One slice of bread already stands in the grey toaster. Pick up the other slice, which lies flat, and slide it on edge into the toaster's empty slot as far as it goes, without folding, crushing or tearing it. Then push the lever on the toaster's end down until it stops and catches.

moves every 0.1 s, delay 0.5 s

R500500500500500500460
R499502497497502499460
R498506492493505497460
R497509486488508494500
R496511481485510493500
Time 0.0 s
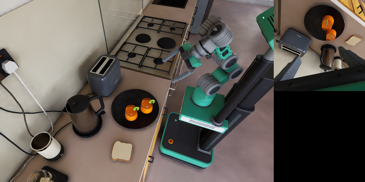C551 R535635397437577507532534412110e620640429

R496514478482513492500
R495516475480515491500e500500500
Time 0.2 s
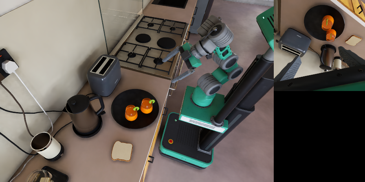C551 R535635397437577507532534411110e620640429

R494516473479516490460
R494516472479518490460
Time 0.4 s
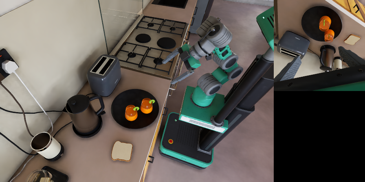C551 R534636395439579505529527408110e620640429

R493515471479519490460
R493514472480520490462
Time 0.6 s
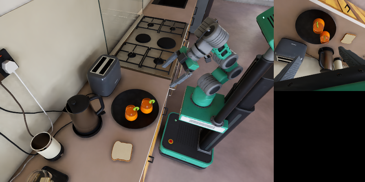C551 R533639390445583500522514403110e619639429

R493514473481521489500
R492514473481521489500
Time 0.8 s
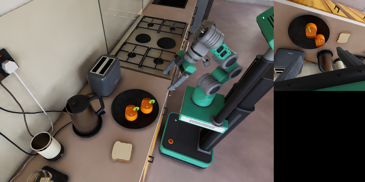C551 R532642385451587494511499401095e619638429

R492514473482522489500
R491515474484523489500
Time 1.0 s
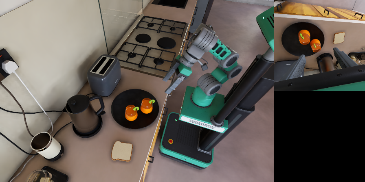C551 R531646379456589487496484401077e619637429

R491515474484524489500
R491515474485524489500
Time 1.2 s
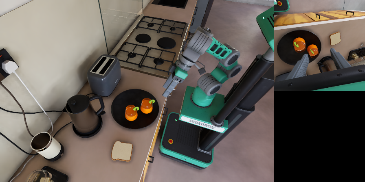C551 R529649373461590481480471406059e620634430

R490516475485524490500
R489518476486524490500
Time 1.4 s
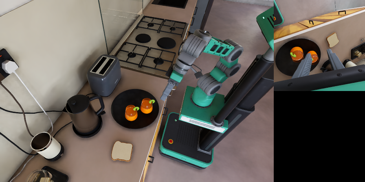C551 R528652368465590474463462415044e621628430

R489519478487525490500
R488520478488526490500
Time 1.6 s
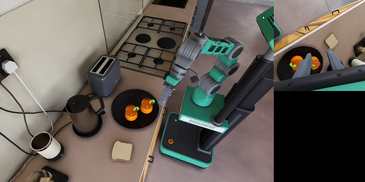C551 R526655362468590470446457428044e620623430

R488521478488526491500
R487522479489527492500
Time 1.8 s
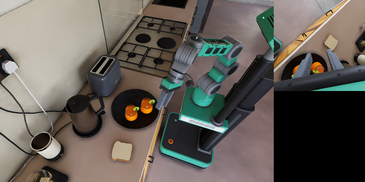C551 R524658357470589466431455444044e618622429

R487522481489528493500
R486524482490528494500
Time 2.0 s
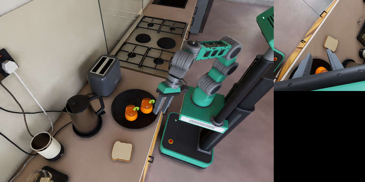C551 R522662352470588463419456461044e616622428

R486525484491528495500
R486525484491528495500
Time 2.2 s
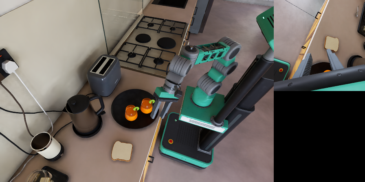C551 R519666347470587462410460481044e614622426

R486525485491529497500
R486524486491529498500
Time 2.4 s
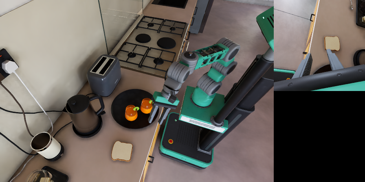C551 R516671343467586461406466503044e612623425

R486524488491529500500
R485524489492529501500
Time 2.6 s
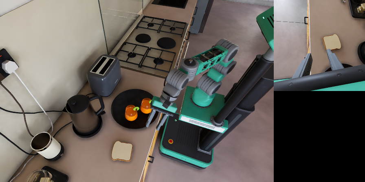C551 R513676339464585462407471524044e611623424

R486523490492529503500
R486523491492529504500
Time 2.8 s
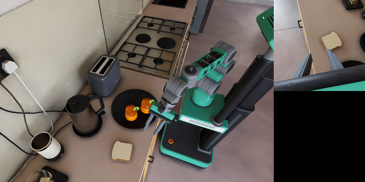C551 R510682336459584465414477545044e609624421

R486521493492529507500
R486520494493528509500
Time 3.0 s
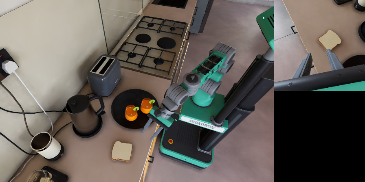C551 R508687333454583469425482563044e607625419

R487518495493526511500
R487517495493524512500
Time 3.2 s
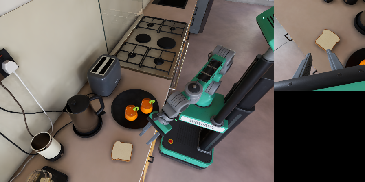C551 R505692330447581475440486579044e605626415

R483517498494521512500
R475519500496516511500
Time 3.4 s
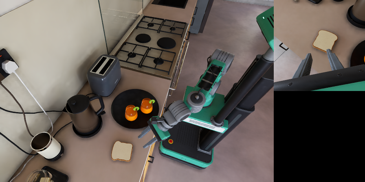C551 R501697329440578482458489590044e603628410

R469519502498510509500
R467518504499505506500
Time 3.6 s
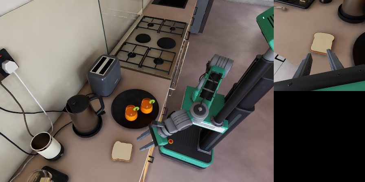C551 R499701327433573490478492597044e601631403

R469515504499502504500
R474511504500500503500
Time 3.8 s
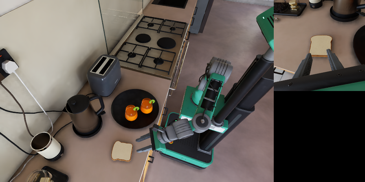C551 R496704326426567499495496600044e599635396

R483507502
hold
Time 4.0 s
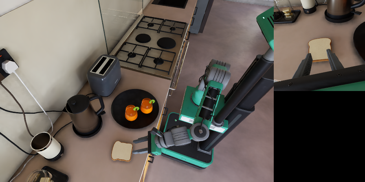C551 R490708327422562505506499600044e596640389

hold
R499500501
